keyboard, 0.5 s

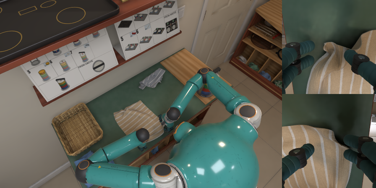R 119 1095 497, -13 97 18, 57 22 -79, 40, tips 0 -29 146, 12 28 147, -12 28 146. L -48 1097 381, -13 97 19, -58 -23 78, 41, tips 0 30 146, 12 -27 147, -12 -28 147. Base. Camera 1148, -2 83 56, 100 3 0

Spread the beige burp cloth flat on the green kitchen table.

R> a21 r65 w49 k5 l4 x1 L> a39 r66 w38 k5 l4 x1 thumb 0 -1 0 middle 0 1 0
